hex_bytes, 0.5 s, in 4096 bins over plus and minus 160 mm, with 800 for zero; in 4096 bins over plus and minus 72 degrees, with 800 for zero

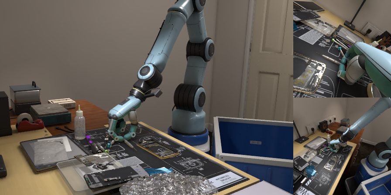R -78 361 934, 2 99 -11, -88 -3 -48, 0, tips 21 45 127, 22 65 129, 8 52 80, -11 48 71, -25 48 64. Camera 361, 0 21 98, 100 -2 0

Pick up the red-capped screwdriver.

819801779800800800FFF8008008008008008008008008008008008007FB80C7F9
